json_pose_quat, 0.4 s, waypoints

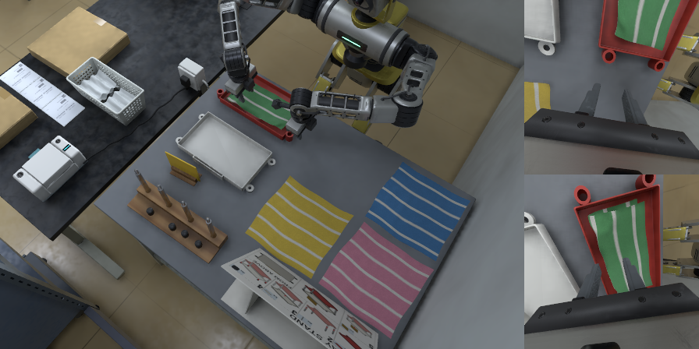R 439 -201 97, -19 0 -98, -98 -1 19, 40. L 436 45 94, -20 0 -98, -98 -1 20, 40. Base. Camera 1097 405 1236, -35 -29 -89, -62 78 -1
{"right": {"position": [0.439, -0.201, 0.097], "rotation": [0.068, 0.707, -0.701, -0.069], "gripper": 0.040}, "left": {"position": [0.436, 0.045, 0.094], "rotation": [0.071, 0.706, -0.701, -0.068], "gripper": 0.040}, "base": [0.000, 0.000, 0.000]}

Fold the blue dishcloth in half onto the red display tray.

{"right": {"position": [0.423, -0.123, 0.100], "rotation": [0.032, 0.709, -0.704, -0.035]}, "left": {"position": [0.420, 0.205, 0.084], "rotation": [0.035, 0.710, -0.703, -0.037]}}
